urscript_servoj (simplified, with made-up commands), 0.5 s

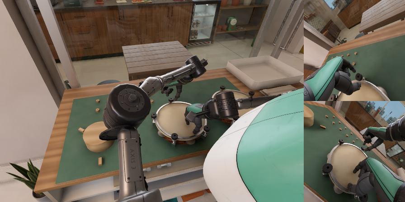R joints 118 40 -88 127 63 -84 80, 504 -29 72, 0 1 -100, 99 16 0, 20, tips 15 22 124, 15 72 125, 6 43 74, -10 40 66, -21 39 60. L joints 132 5 -109 68 81 -86 95, 683 -1 98, 0 0 -100, -83 -56 0, 19, tips 15 -23 124, 15 -70 125, 6 -43 74, -10 -40 66, -22 -39 59. Torso joints 114. Base. Camera 112 214 569, 75 -16 -64, -22 -98 -1
right: servoj([2.0543, 0.7049, -1.5350, 2.2205, 1.1053, -1.4682, 1.3881])
right: rq_move(201)
right: set_thumb([0.015, 0.022, 0.124])
right: set_index([0.015, 0.072, 0.125])
right: set_middle([0.006, 0.043, 0.074])
right: set_ring([-0.010, 0.040, 0.066])
right: set_little([-0.021, 0.039, 0.060])
left: servoj([2.2982, 0.0791, -1.9072, 1.1843, 1.4065, -1.5027, 1.6627])
left: rq_move(206)
left: set_thumb([0.015, -0.023, 0.124])
left: set_index([0.015, -0.070, 0.125])
left: set_middle([0.006, -0.043, 0.074])
left: set_ring([-0.010, -0.040, 0.066])
left: set_little([-0.022, -0.039, 0.059])
set_torso([0.114])
set_base([0.000, 0.000, 0.0000])

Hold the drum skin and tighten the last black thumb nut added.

right: servoj([2.0363, 0.7025, -1.5574, 2.2191, 1.0808, -1.4573, 1.3937])
right: rq_move(190)
right: set_thumb([0.014, 0.019, 0.125])
right: set_index([0.015, 0.075, 0.126])
right: set_ring([-0.010, 0.040, 0.065])
right: set_little([-0.021, 0.039, 0.059])
left: servoj([2.2825, 0.0653, -1.9134, 1.1613, 1.3989, -1.5016, 1.6735])
left: rq_move(223)
left: set_thumb([0.015, -0.029, 0.124])
left: set_index([0.015, -0.065, 0.125])
left: set_middle([0.006, -0.043, 0.075])
left: set_little([-0.021, -0.039, 0.059])
set_torso([0.113])
set_base([0.000, 0.000, -0.0002])
